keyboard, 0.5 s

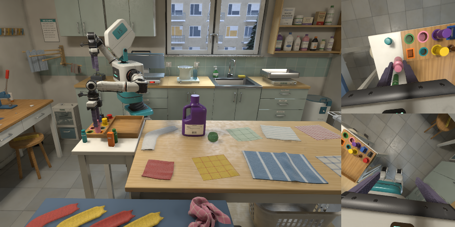R -641 295 1791, 0 100 0, -49 0 87, 128. L -478 562 1229, 0 100 -1, 1 1 100, 35. Base. Camera 681, 0 37 93, 100 0 0

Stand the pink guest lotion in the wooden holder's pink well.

L> a51 w79 x4
